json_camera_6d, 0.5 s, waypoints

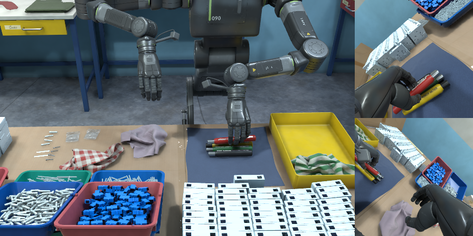R -75 -85 1290, 1 85 53, 18 52 -83, 40, tips 15 20 125, 21 74 125, 4 75 125, -12 75 122, -27 77 109. L 187 71 1298, 1 84 54, 0 -54 84, 17, tips 16 -30 125, 21 -63 126, 4 -61 125, -13 -58 122, -28 -57 109. Base. Camera 808, -1 -85 -53
{"right": {"position": [-0.075, -0.085, 1.290], "rotation": [0.983, -0.107, 0.151, 0.185, 0.521, -0.833], "gripper": 0.040, "thumb": [0.015, 0.020, 0.125], "index": [0.021, 0.074, 0.125], "middle": [0.004, 0.075, 0.125], "ring": [-0.012, 0.075, 0.122], "little": [-0.027, 0.077, 0.109]}, "left": {"position": [0.187, 0.071, 1.298], "rotation": [-1.000, 0.009, 0.004, -0.002, -0.535, 0.845], "gripper": 0.017, "thumb": [0.016, -0.030, 0.125], "index": [0.021, -0.063, 0.126], "middle": [0.004, -0.061, 0.125], "ring": [-0.013, -0.058, 0.122], "little": [-0.028, -0.057, 0.109]}, "base": [0.000, 0.000, 0.000]}

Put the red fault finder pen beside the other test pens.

{"right": {"position": [-0.075, -0.085, 1.290], "rotation": [0.983, -0.106, 0.152, 0.185, 0.520, -0.834], "gripper": 0.040, "thumb": [0.015, 0.019, 0.125], "index": [0.021, 0.074, 0.125], "middle": [0.004, 0.075, 0.126], "ring": [-0.012, 0.074, 0.122], "little": [-0.027, 0.077, 0.109]}, "left": {"position": [0.185, 0.077, 1.306], "rotation": [-0.996, -0.044, 0.082, 0.093, -0.530, 0.843], "gripper": 0.002, "thumb": [0.015, -0.047, 0.119], "index": [0.021, -0.052, 0.122], "middle": [0.004, -0.057, 0.124], "ring": [-0.012, -0.054, 0.120], "little": [-0.028, -0.057, 0.109]}, "base": [0.000, 0.000, 0.000]}
